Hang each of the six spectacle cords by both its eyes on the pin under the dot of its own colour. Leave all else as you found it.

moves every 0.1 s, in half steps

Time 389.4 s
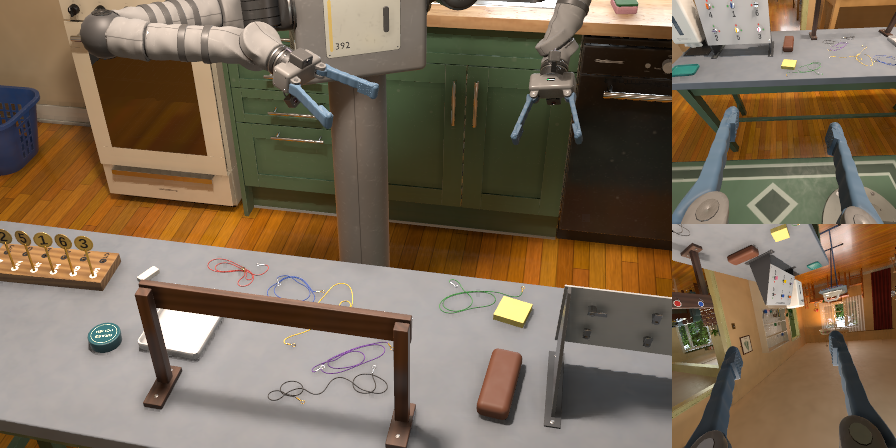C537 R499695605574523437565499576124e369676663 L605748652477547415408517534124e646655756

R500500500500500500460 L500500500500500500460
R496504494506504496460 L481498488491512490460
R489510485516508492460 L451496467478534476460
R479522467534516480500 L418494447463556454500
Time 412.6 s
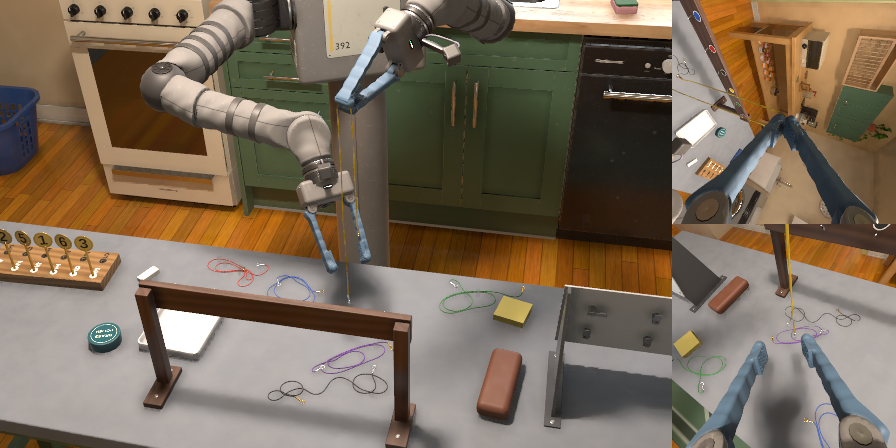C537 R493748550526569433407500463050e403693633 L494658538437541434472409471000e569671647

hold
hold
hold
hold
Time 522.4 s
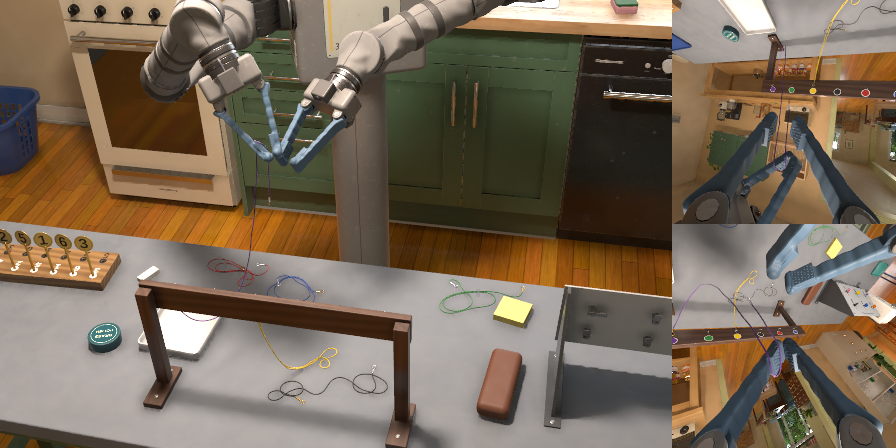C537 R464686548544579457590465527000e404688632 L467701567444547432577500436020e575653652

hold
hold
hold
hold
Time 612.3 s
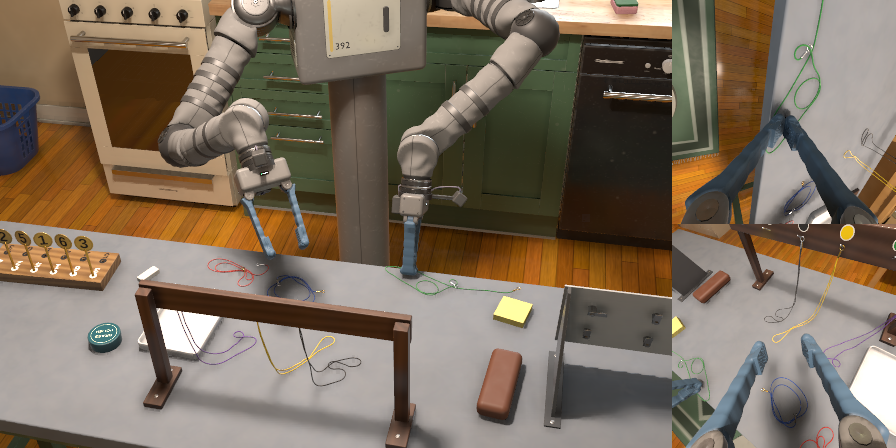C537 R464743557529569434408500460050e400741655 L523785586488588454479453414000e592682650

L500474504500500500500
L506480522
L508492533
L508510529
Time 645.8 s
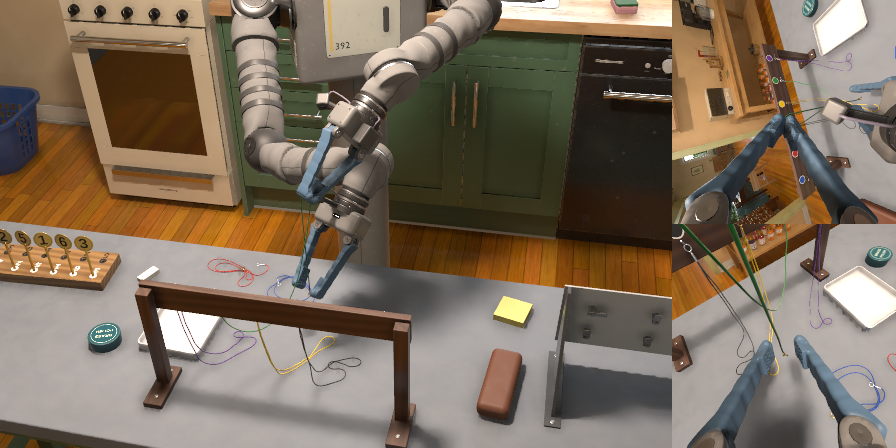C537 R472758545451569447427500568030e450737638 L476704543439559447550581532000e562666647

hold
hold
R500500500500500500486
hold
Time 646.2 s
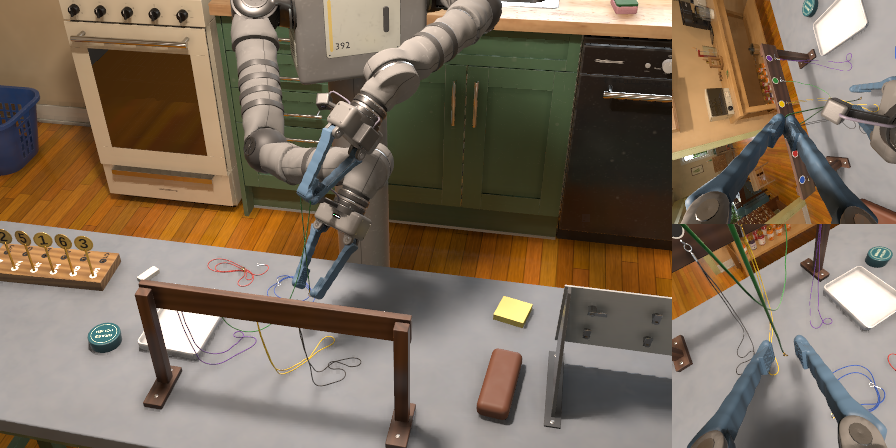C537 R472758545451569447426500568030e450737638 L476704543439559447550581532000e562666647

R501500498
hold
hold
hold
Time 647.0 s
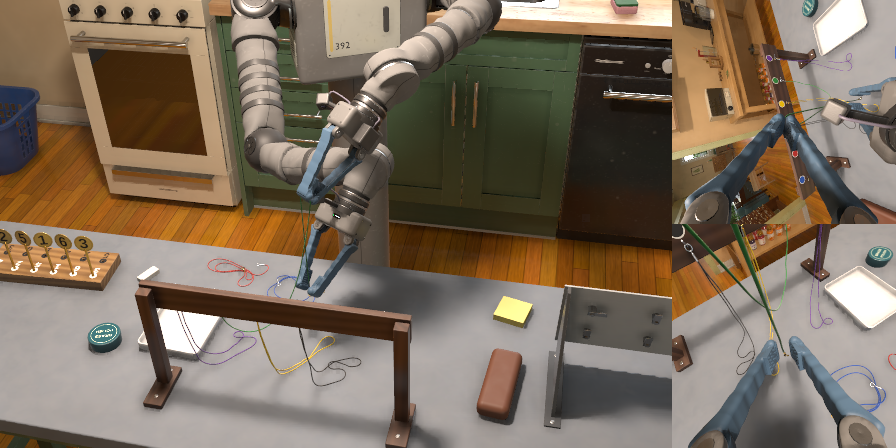C537 R472758545451569447427500568016e450737638 L476704543439559447550581532000e562666647

hold
hold
hold
hold
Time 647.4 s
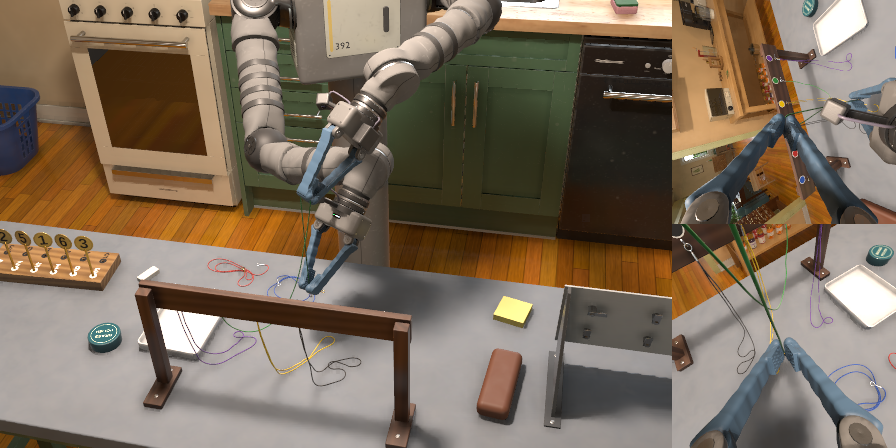C537 R472758545451570447427500568002e450737638 L476704543439559447550581532000e562666647

hold
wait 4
R493498501503490510500 L500504496
R482494506509478521500 L497508490497498501500
R466486510516456539500 L496518483497496503500
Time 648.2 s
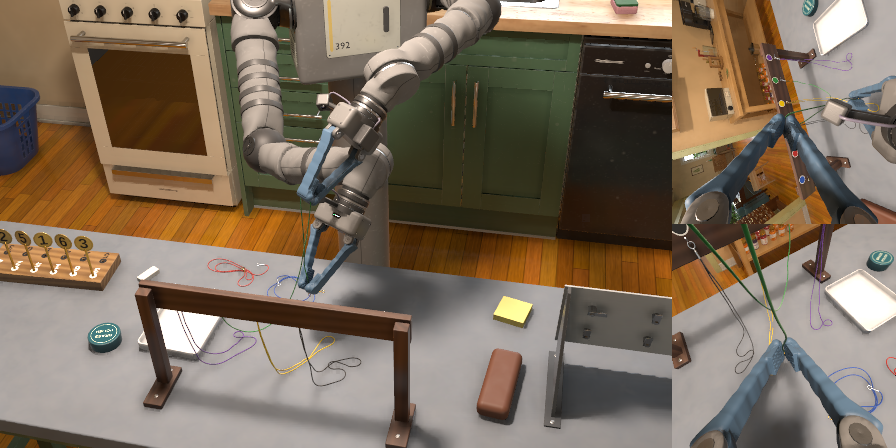C537 R472757545451568446424496564001e449737638 L476705543439559446549581532000e561667647

R451478514523440555500e406502502 L494524478496494505500
R441474517528428568500e380492503 L492530471496494505500
R434474518531422578500 L491534468493494506500
R432472518532422585500 L491542470493492506500
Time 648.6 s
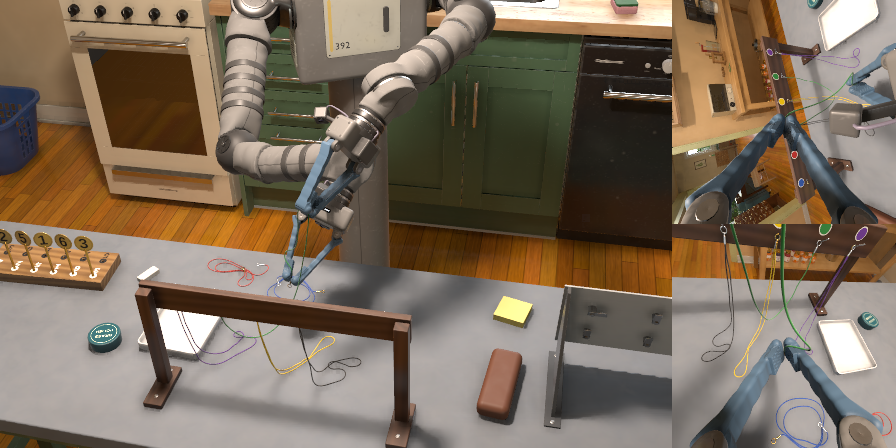C537 R463753548451559436413460531001e432737639 L474709539439556443546583532000e558671646

R433470516533424589500 L492548473493492508500
R437468511531426593500e377436504 L491556479493490508500
R440466504530430596500e386424505 L490564483493492508500
R443466496529434598500e396418505 L490568487493492508500
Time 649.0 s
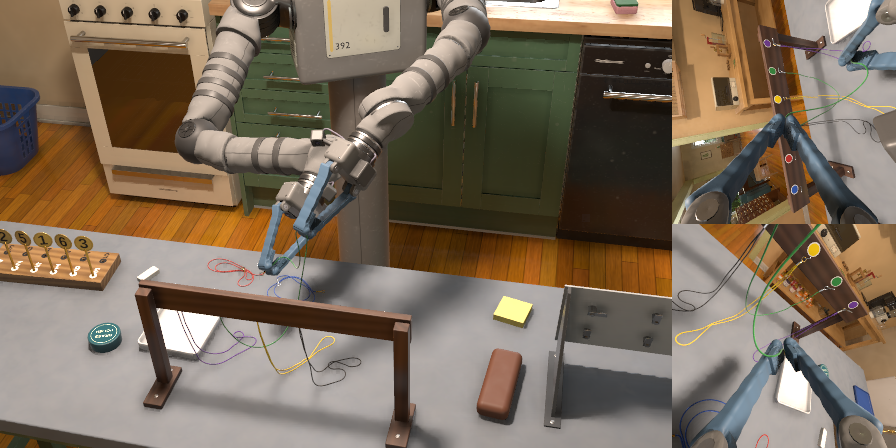C537 R453748549453545424442420488001e411728640 L473718535440551438541586530000e556678646

R445466491527438602500e408418508 L490570487493492508500
R447466487527442604500 L492570488491490507500
R449464488523444607500 L492570488491490507500
R450464484521448608500 L491566490491490507500
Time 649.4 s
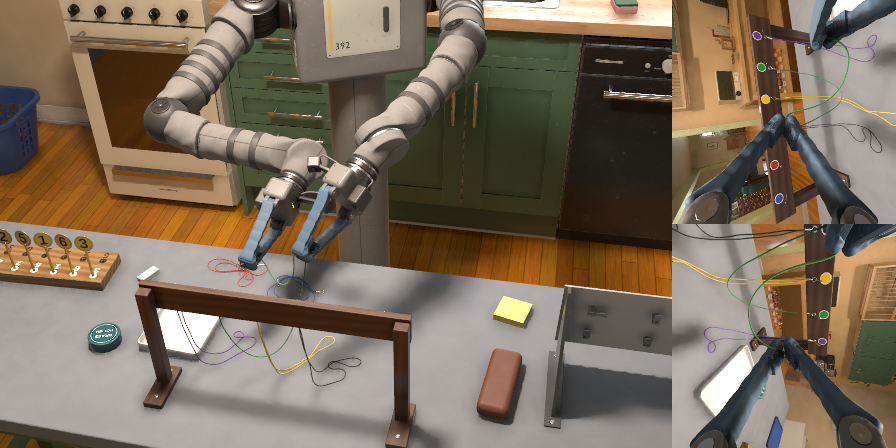C537 R444742548458531414503406465001e397715641 L471729533441546433537589528000e555684645

R453466477520452610500e441428517 L491562490493492506500
R461472458516456613500e462432508 L493550491494494504500
R469480438514462614500e481438499 L497538492497494503520
R477488419510466608500e503450488 L498522495
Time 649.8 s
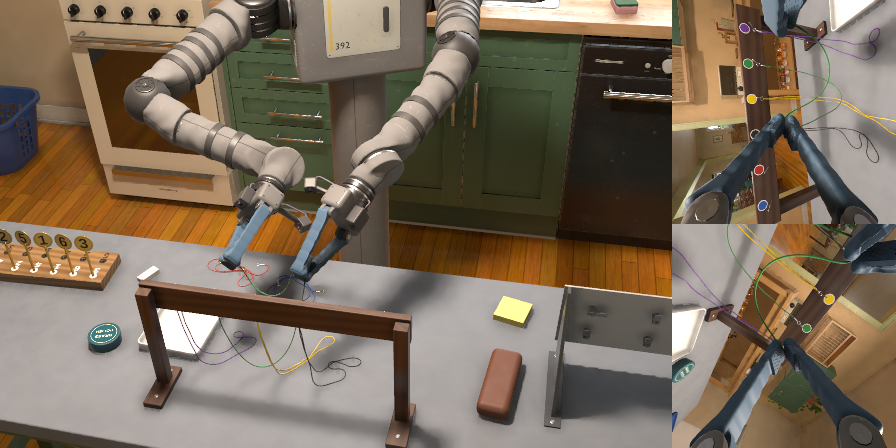C537 R437737542467516407565432465001e390704643 L470738531443541429533591526000e552691646

R484492411506472596500e517460479
R487494415505480573500
R489496426502488548500
R490498446500494526500
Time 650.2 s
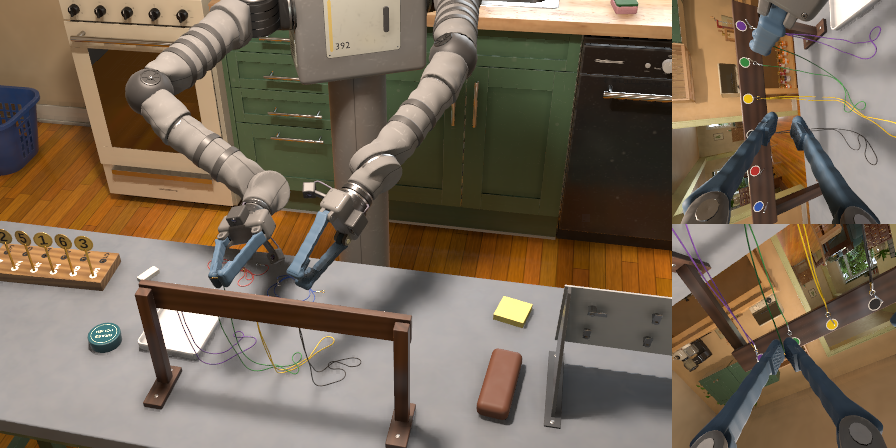C537 R435736529473505404591467473001e393699639 L470739531443541429532591527020e550691646

R493500465
R497500481
hold
hold
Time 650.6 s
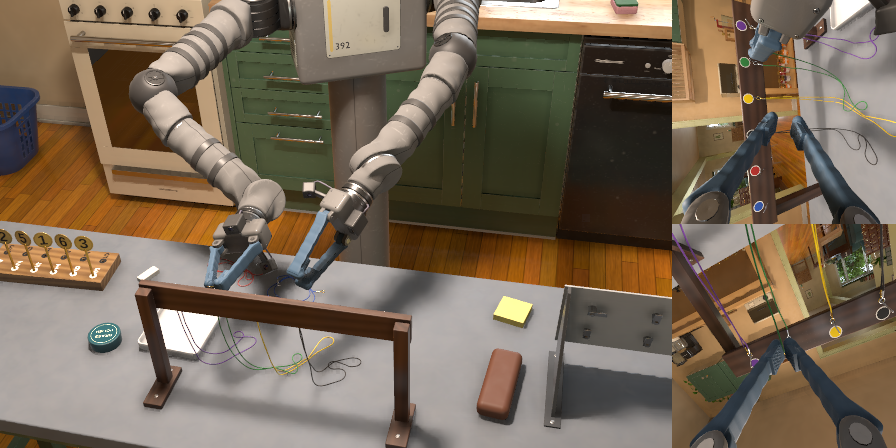C537 R434736524475503403593474475001e395699638 L470739531443541429532591527020e550691646

hold
hold
R503498499
R506498496
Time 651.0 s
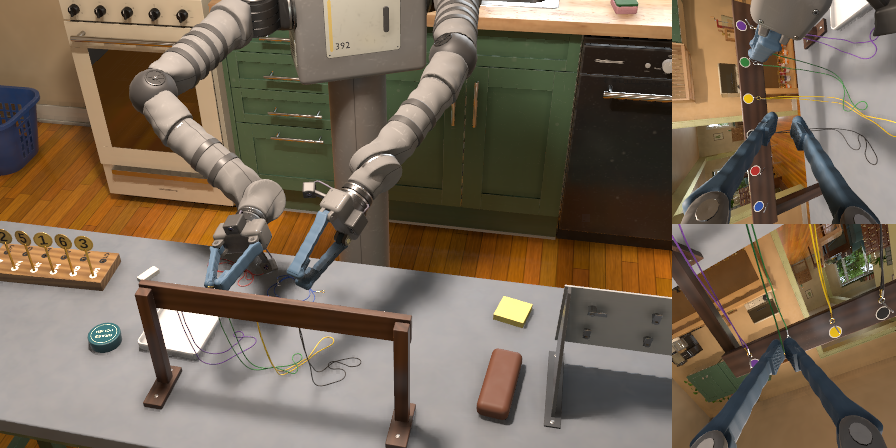C537 R434736523475503403593474475001e395699638 L470739531443541429532591527020e550691646

R510496496
R514496493
R514496493
R510498491
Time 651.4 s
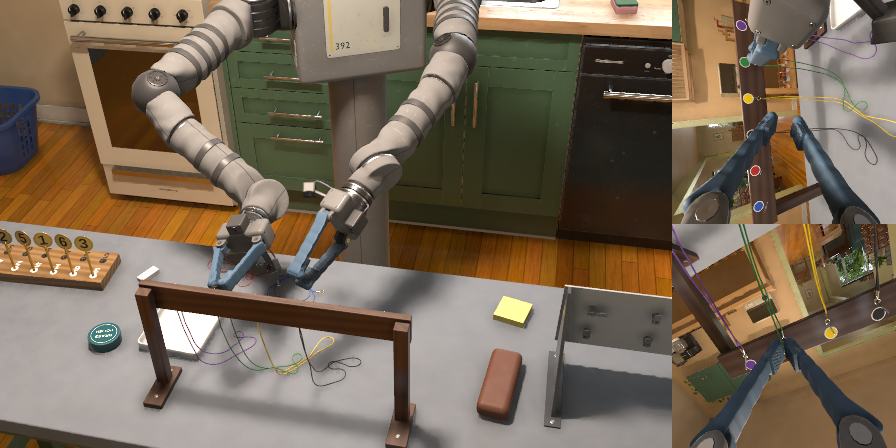C537 R436736523475503403593474475001e397699637 L470739531443541429532591527020e550691646

R506500492
R503502493
R501504492
R499506491
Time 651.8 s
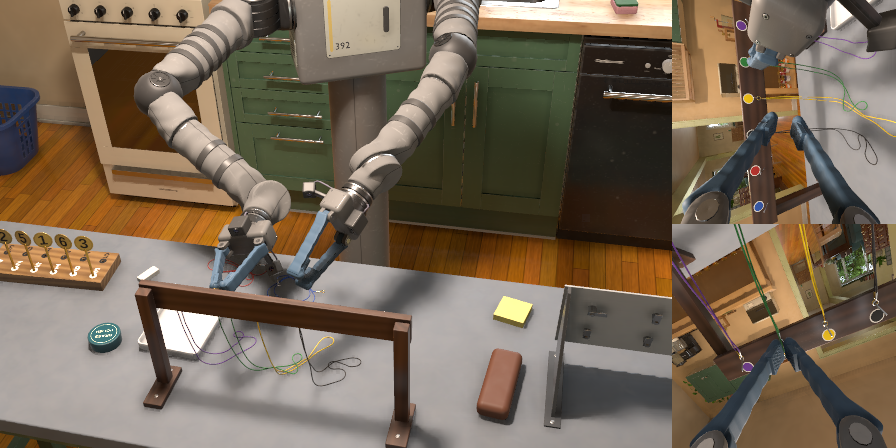C537 R437736521475503403593474475001e398699636 L470739531443541429532591527020e550691646

R497508490
R496508490
R496510490
R496510488
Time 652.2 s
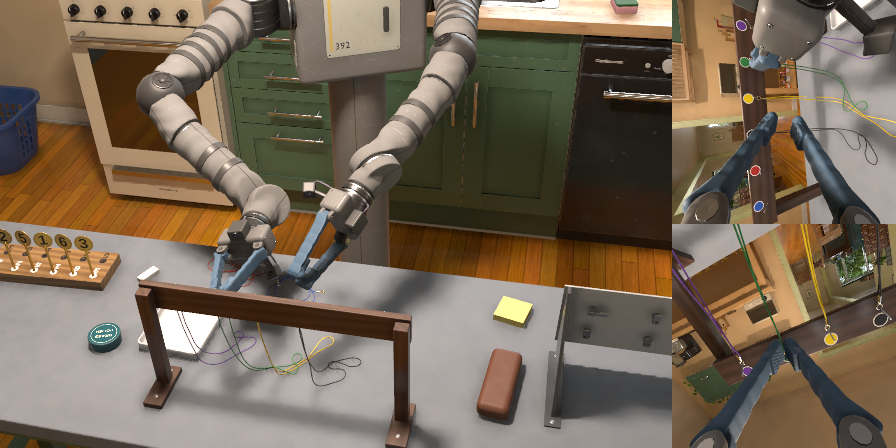C537 R436737520475503403593474475001e399700636 L470739531443541429532591527020e550691646

R498510488
R497506490
R499504493
hold
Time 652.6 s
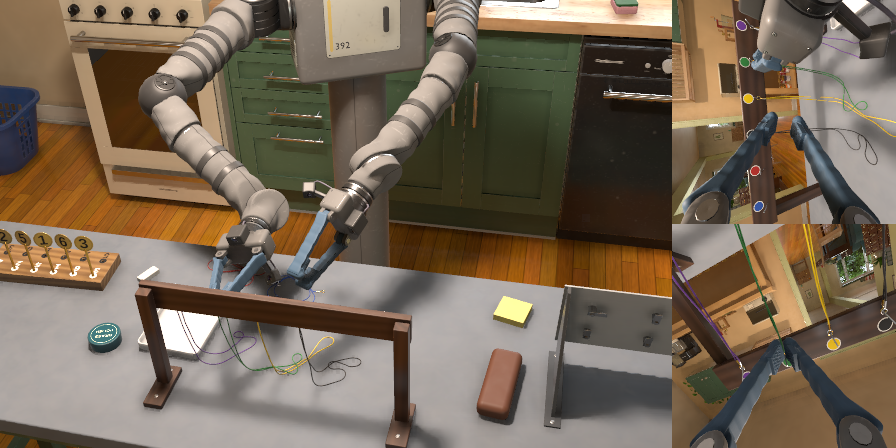C537 R436738518475503403593474475001e400700635 L470739531443541429532591527020e550691646

hold
hold
hold
hold
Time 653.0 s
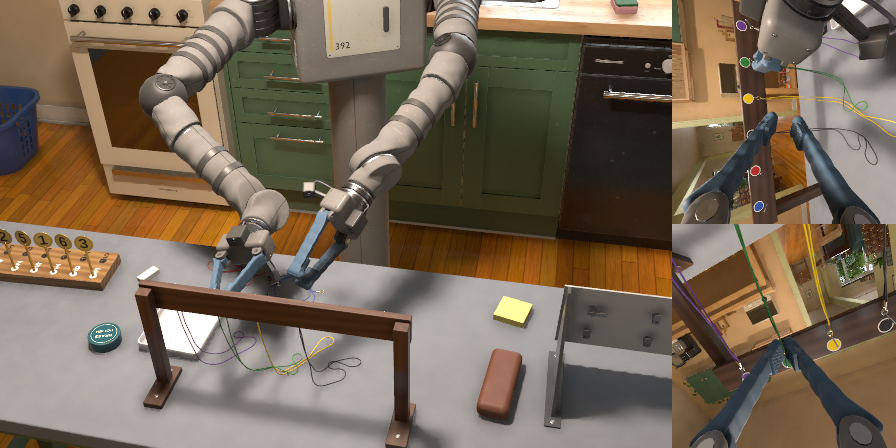C537 R436738518475503403593474475001e400700635 L470739531443541429532591527020e550691646

R500500500502500501510
R500500500502500501507
hold
hold
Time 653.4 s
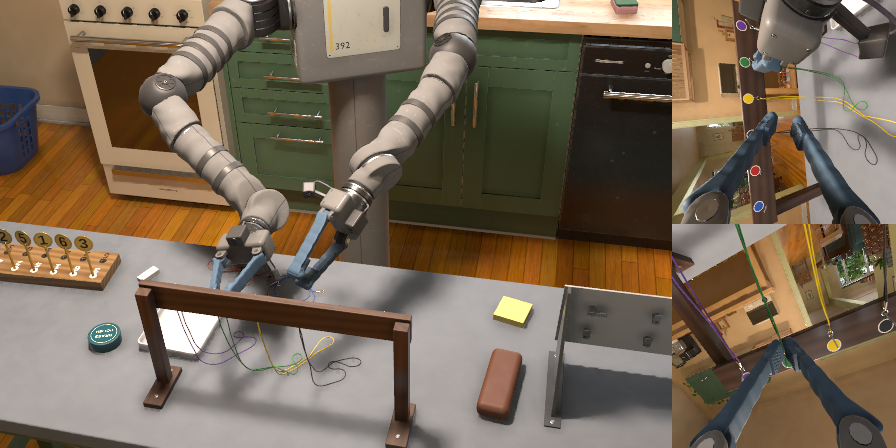C537 R436738518475504403593475475004e400700635 L470739531443541429532591527020e550691646

hold
hold
R501500503
R501502507
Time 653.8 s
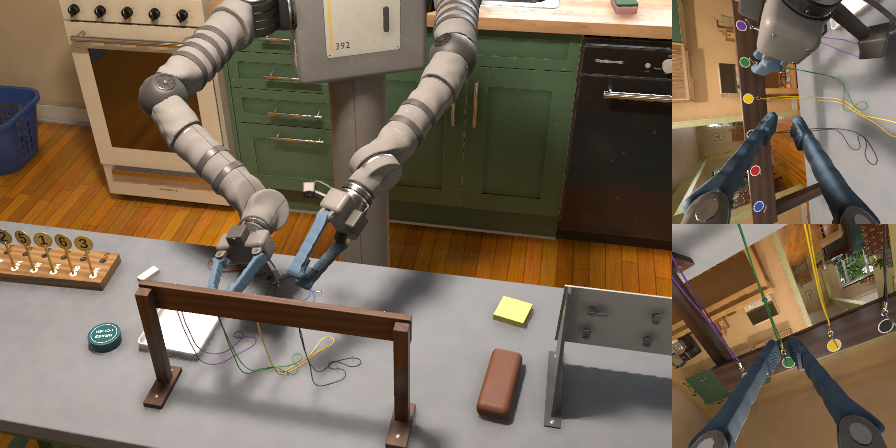C537 R436738518475504403593475475013e400700635 L470739531443541429532591527020e550691646

R505506515
R508510523
R509504536e486500507
R506494548e475494514
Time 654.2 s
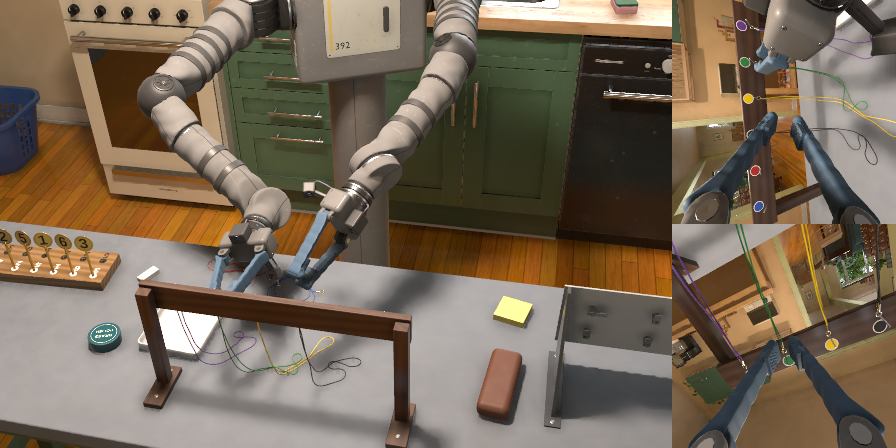C537 R437739521475504403593475475013e399701636 L470739531443541429532591527020e550691646

R502480559e463488522
R499466566e454486527
R496462563e456484527
R496464552
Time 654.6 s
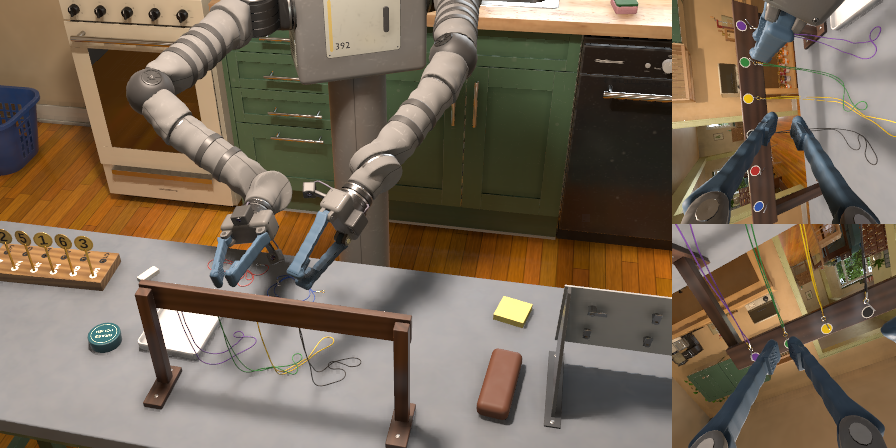C537 R437736530475504403593475475013e392699640 L470739531443541429532591527020e551691646

R496476535498500499500
R497486518
hold
hold
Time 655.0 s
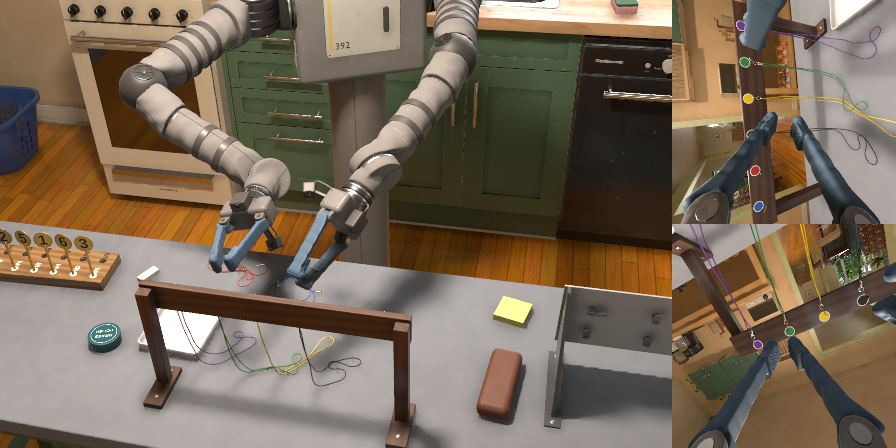C537 R436732535475504403593474475013e389697642 L470739531443541429532591527020e551691646

R500500500
hold
R501500498501500498537 L500502500498502499480
R504492495499498487500 L499506508496506488500
R511484489497494471500 L497510518494510472500
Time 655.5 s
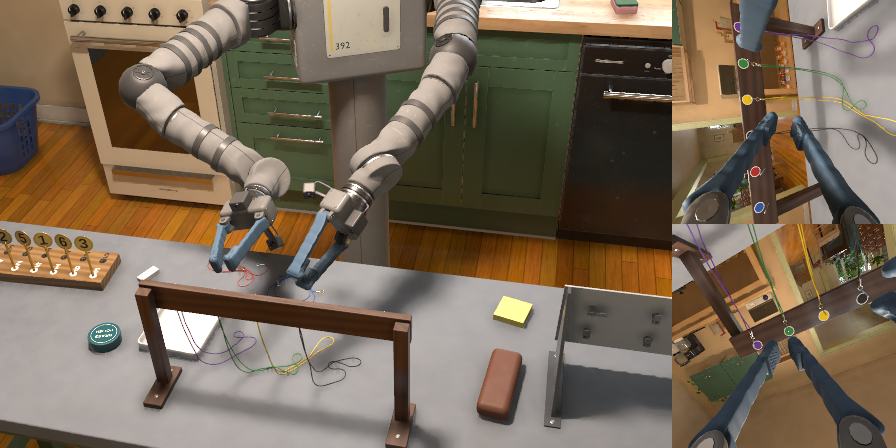C537 R437732535476504403592471476013e389697642 L470740532443542429535590525020e551691646

R522468479498488443500 L493516534490522446500
R530456469497482419500 L488526549488534424500
R539444462501480399500e479478513 L488534562486546408500e484468502
R543438459505480388500e482476512 L487536568485556401500e481482503
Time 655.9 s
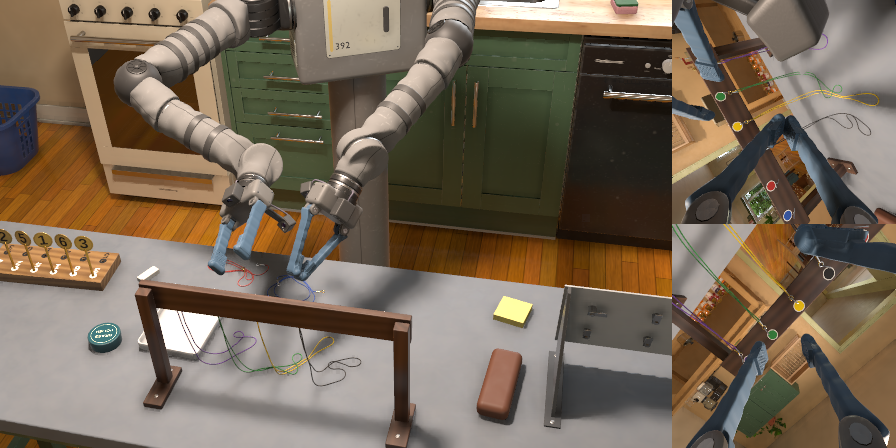C537 R441726531486510402577438483050e387696644 L468743538449556435567574512000e548684646

R545434458509484383500e485474509 L489536573485566399500
R546432456514486381500 L489534573486572401500
R546434456520490383500 L485534578487580406500
R545432458526492385500 L483536579488586413500
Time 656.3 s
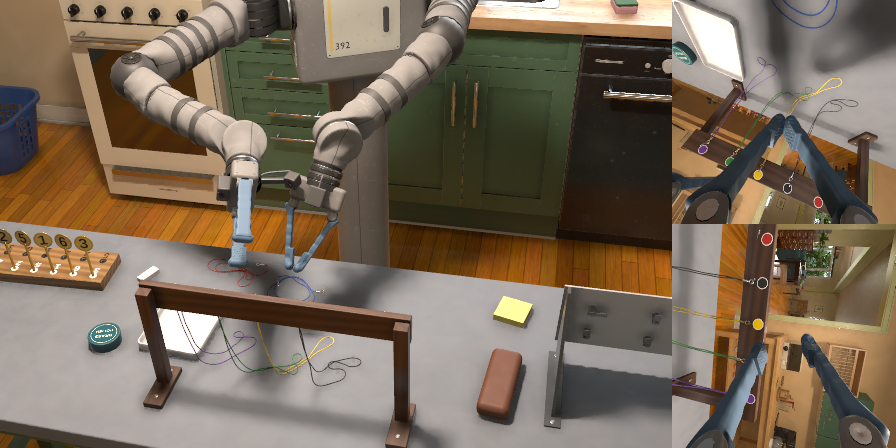C537 R449715523506522403516404479050e385692644 L466749551465577447593520469000e544682647

R545432458531494387500 L484536582488592417500
R547432459537496390500e520464482 L482538581486596423500
R545432458542500392500e530456475 L482538581484600429500
R545432458546504393500e539452473 L482536581482604432500e492490503
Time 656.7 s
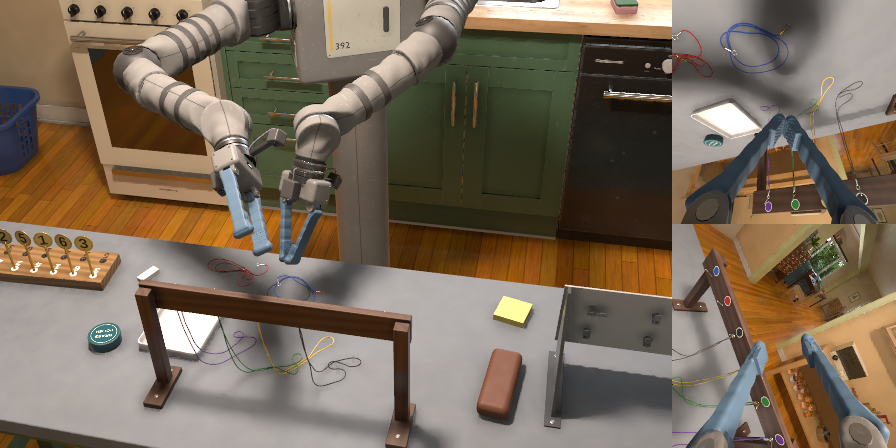C537 R455705517522531408465414463050e388688642 L463755563474586456569484429000e540682648

R545430458551508398500 L482536581478606437500e500488500
R545432460555512404500 L482536581477606441500e504486500
R544434462559514410500 L483536577475604444500
R542438465558514418500 L483532573476596449500
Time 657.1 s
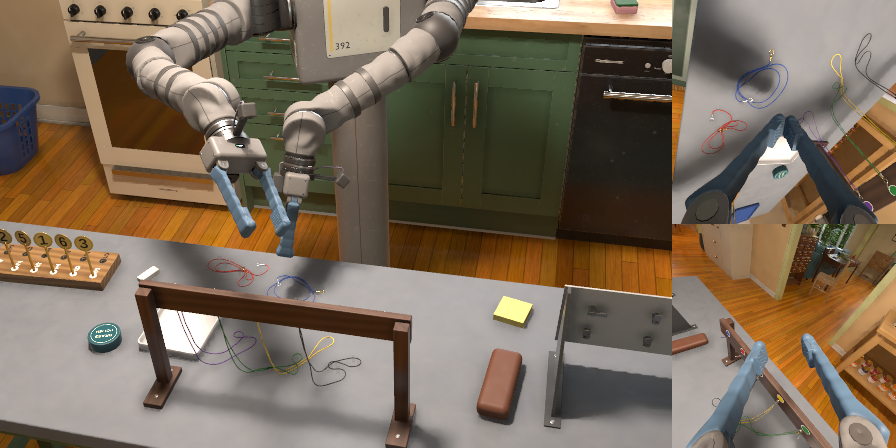C537 R463693509538542418423466446050e397680636 L460761577479588458501457410000e541680648

R537450472549512434500 L486526559480580459500e512512496
R529464482537508452500 L489518543484558470500e510516496
R517480490522506472500 L494510526492534482500
R509490495
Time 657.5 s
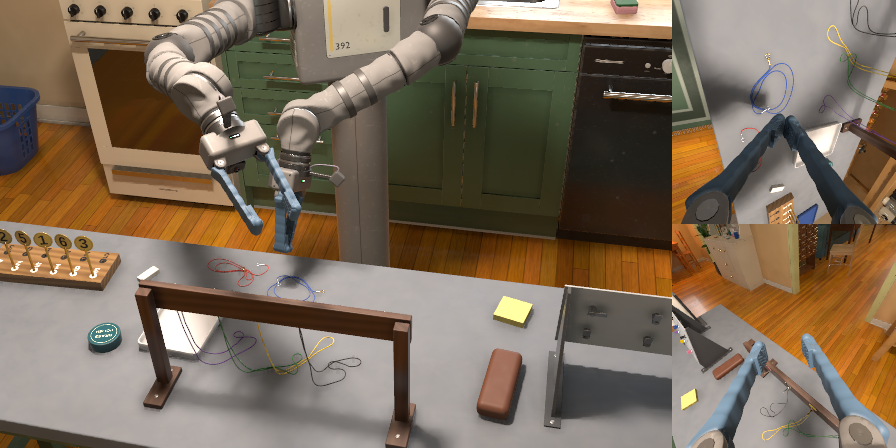C537 R467687506547547425415499447050e408677631 L458764584481588457465453419000e543681647

L498502506499506497500
hold
hold
hold
L496512488497504501500
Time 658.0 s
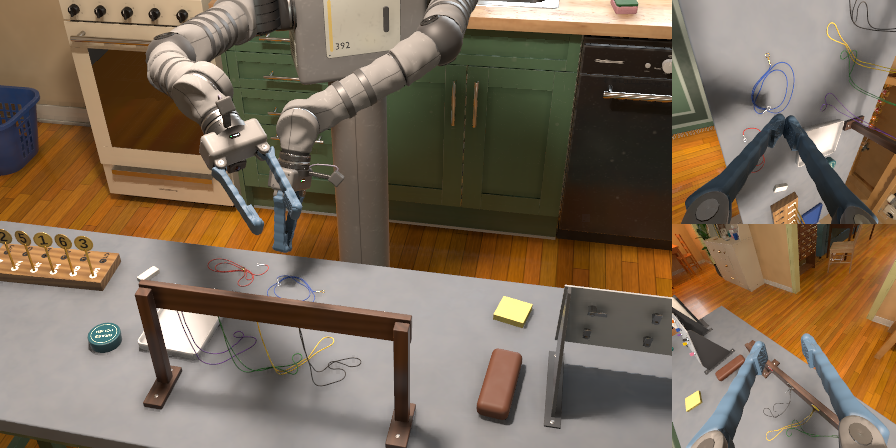C537 R468687506547547425415500447050e409677631 L458764585480588457464453420000e543682647

L493526475491510505500
L485550453484520508500
L481568436478526512500
L479578431475528514500
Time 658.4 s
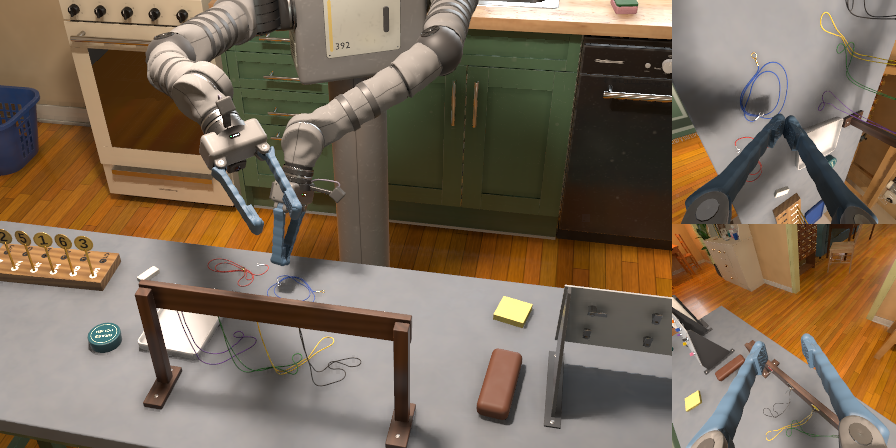C537 R468687506547547425415500447050e409677631 L456771579474584453459446426000e543689647

L480576438477526514500
L486564455482520512500
L492550473
L497536486
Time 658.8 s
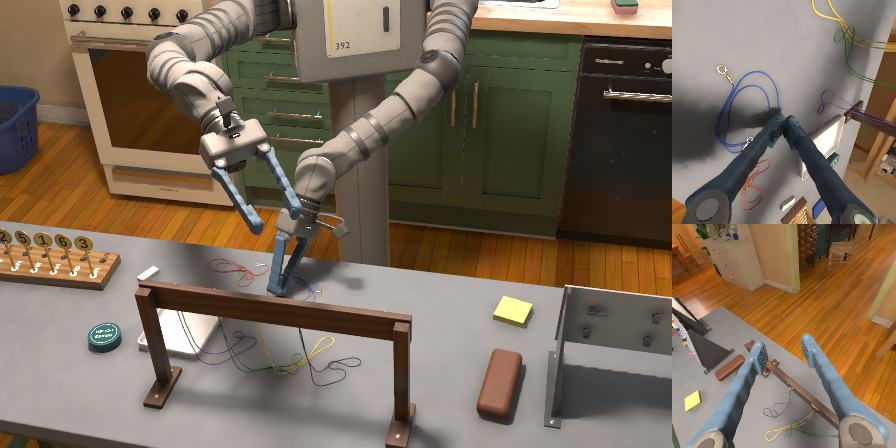C537 R467687506546547425415500447050e409677631 L454782570463578449454437437000e542702648

L500524494
L506514492
L511504485
L519502475
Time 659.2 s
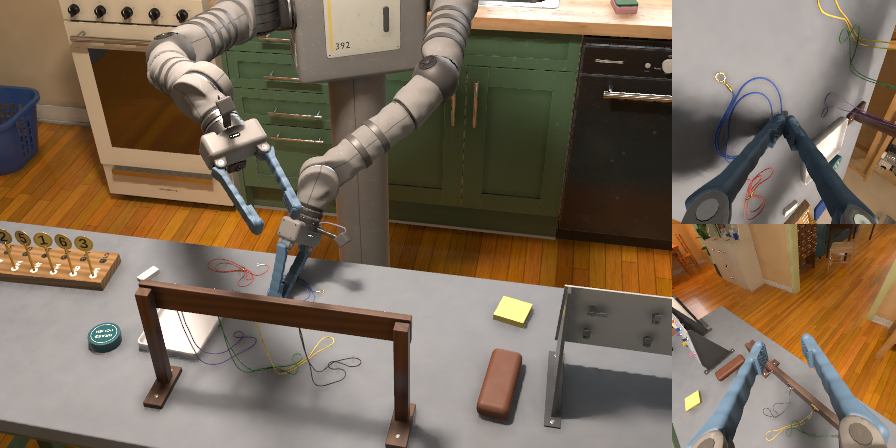C537 R467687506547547425415500447050e409677631 L454785569461577449454436438000e542705649

L526502468
L533502462e504506500
L537502461
L544502462501498498500
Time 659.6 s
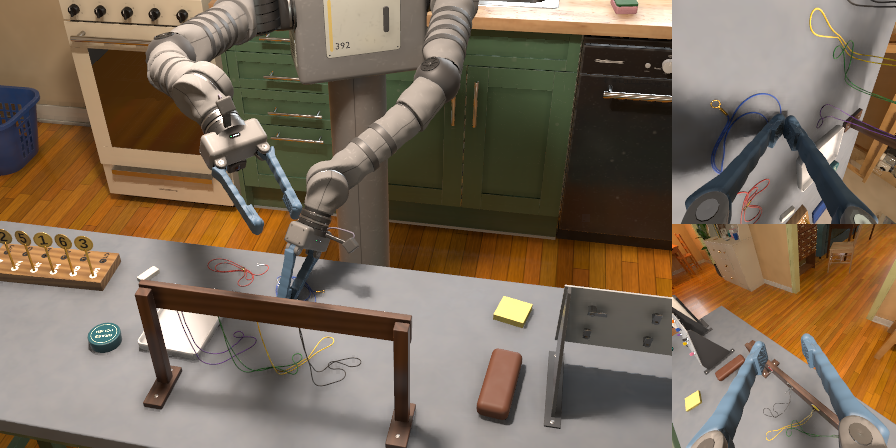C537 R468687506547547425415500447050e409677631 L458785565461577449454436438000e543706649

L551502465503496499500
L563502468504494495500
L568502476507492494500
L576504484509488493500
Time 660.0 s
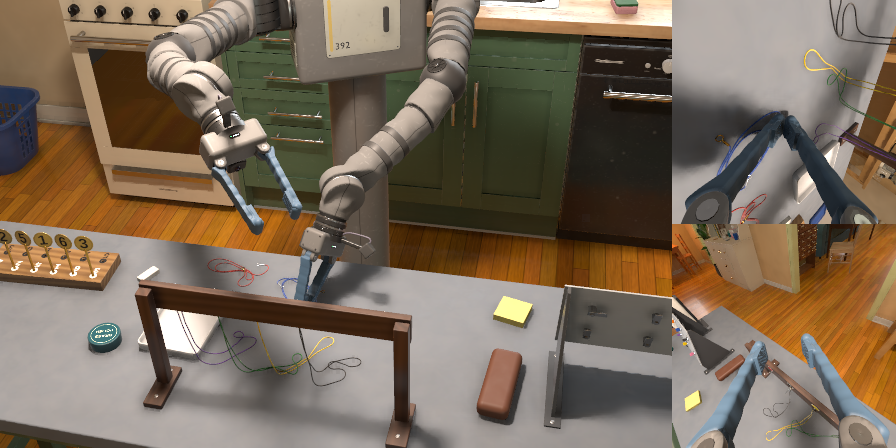C537 R467687506547547425415500447050e409677631 L467785559463578449455438436000e546706648

L580504494512488492500
L581504509512486492500e555472488
L582504523512484492500e561462488
R500500500 L576504536512482492500
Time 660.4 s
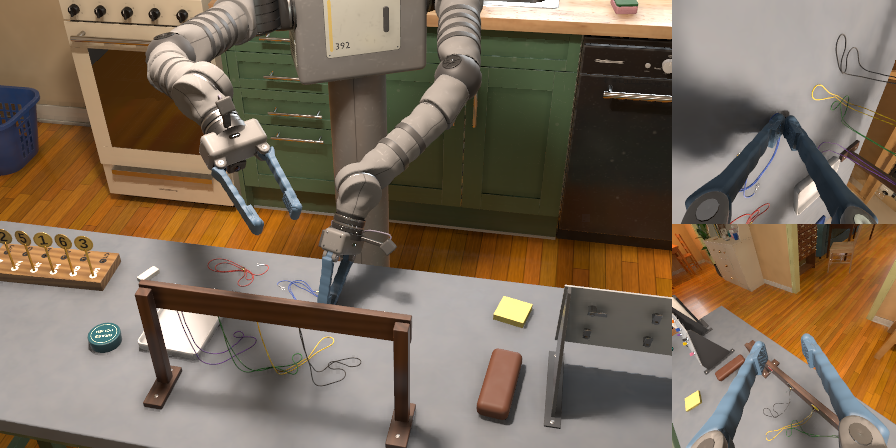C537 R468687506547547425415500447050e409677631 L480785559470582452458443429000e555703647

L573504547512480492500
L570504555515480491500
L567504558512482492500
L561504562511482494500
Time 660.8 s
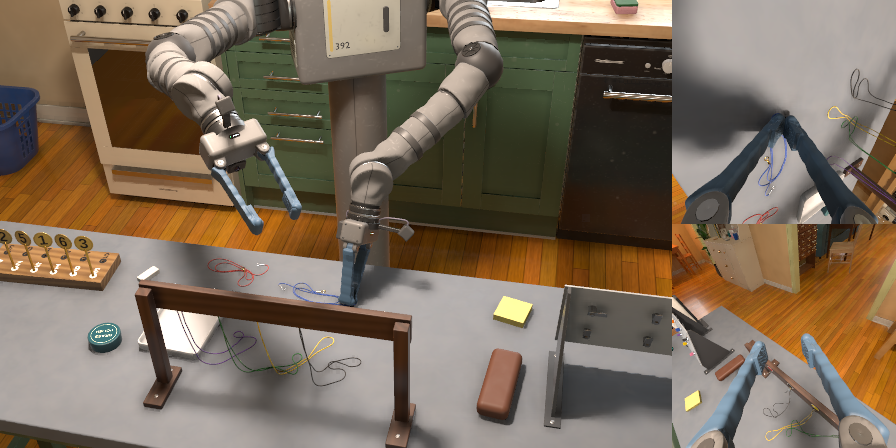C537 R467687506547547425415500447050e409677631 L492785567478586454464449422000e565696645

L554502563508482497500e549458501
L545502570507482499500
L538502576505482498500
L531502578503484499500
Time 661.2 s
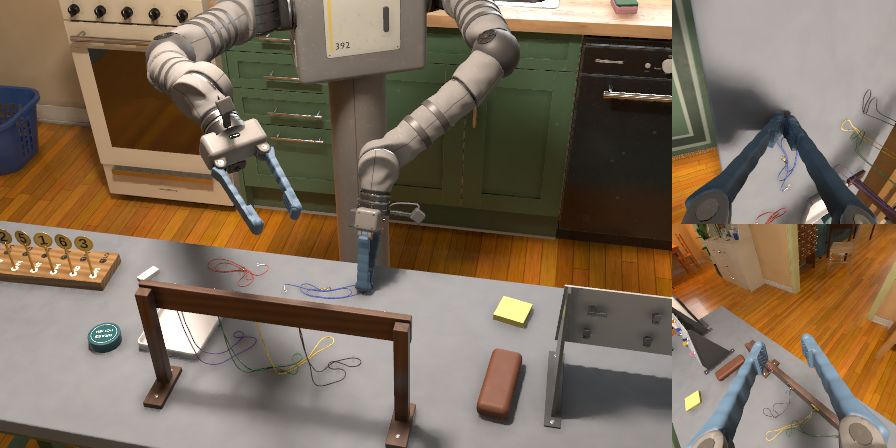C537 R467687506547547425415500447050e409677631 L500785577484588455471452417000e573689646

L527502576503484499500
L521502565502488501500
L517502553503492499500
L511502537503496499500
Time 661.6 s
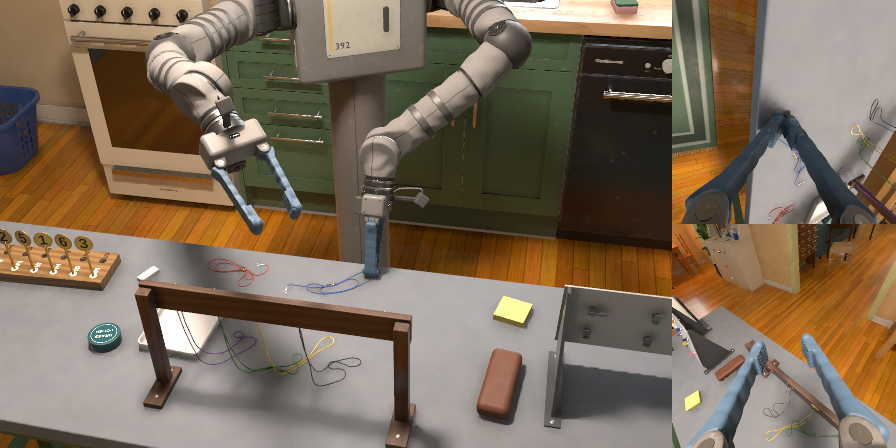C537 R467687506547547425415500447050e409677631 L504785588487588453478452415000e578686646

L506502526
hold
hold
hold
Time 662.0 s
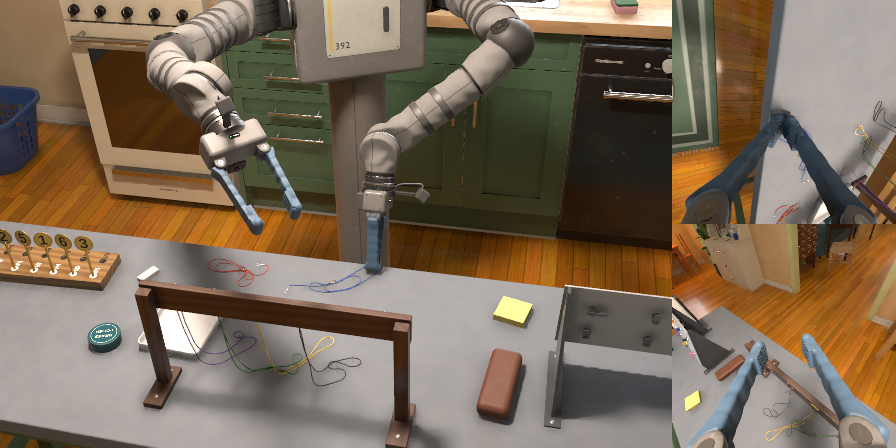C537 R467687506547547425415500447050e409677631 L505785591488588454478453415000e579685647

hold
hold
L499496497
L498488495500500500520
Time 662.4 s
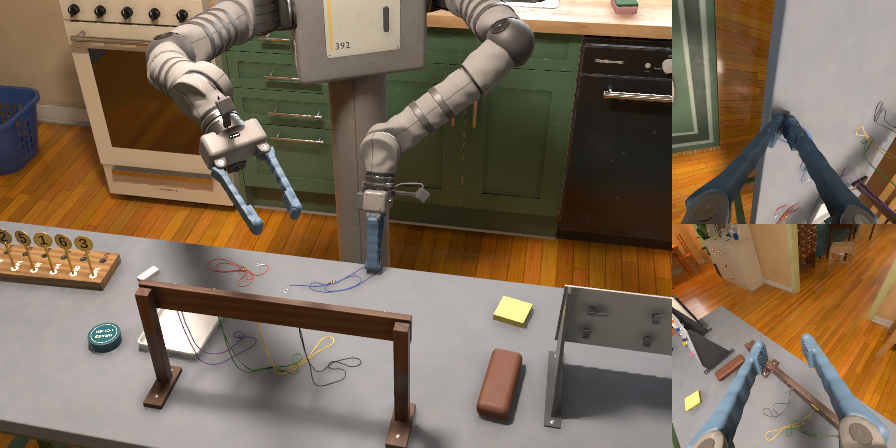C537 R467687506547547425415500447050e409677631 L505785591488588455478453414000e579685647

L499478497
L500472504
L505480519
L509492532e512482503
